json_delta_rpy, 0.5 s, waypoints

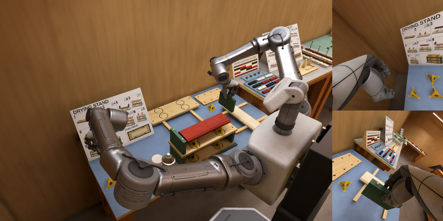R 487 -330 223, 1 -3 -100, -20 -98 2, 12, tips 16 36 134, 25 64 136, 6 64 135, -11 47 60. L 598 470 282, 0 -1 -100, -88 -48 0, 39, tips 14 -23 134, 26 -78 135, 7 -79 135, -10 -43 71. Base. Camera -141 785 1085, 57 -54 -62, -70 -72 -1

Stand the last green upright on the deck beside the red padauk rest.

{"right": {"position": {"x": -84.3, "y": 102.7, "z": 21.8}, "rotation": {"roll": -0.1, "pitch": 1.0, "yaw": -0.5}, "grip": 0.00, "thumb": {"thumb_x": 1.0, "thumb_y": 24.9, "thumb_z": -9.0}, "index": {"index_x": -2.2, "index_y": -13.3, "index_z": -4.9}, "middle": {"middle_x": -0.5, "middle_y": -11.2, "middle_z": -5.0}, "ring": {"ring_x": 0.0, "ring_y": 0.1, "ring_z": 0.0}}, "left": {"position": {"x": 0.0, "y": 0.8, "z": -0.1}, "rotation": {"roll": 0.0, "pitch": -0.1, "yaw": 0.0}, "thumb": {"thumb_x": 0.1, "thumb_y": 0.0, "thumb_z": 0.0}, "middle": {"middle_x": 0.0, "middle_y": 0.4, "middle_z": 0.0}, "ring": {"ring_x": 0.0, "ring_y": 0.0, "ring_z": 0.1}}}
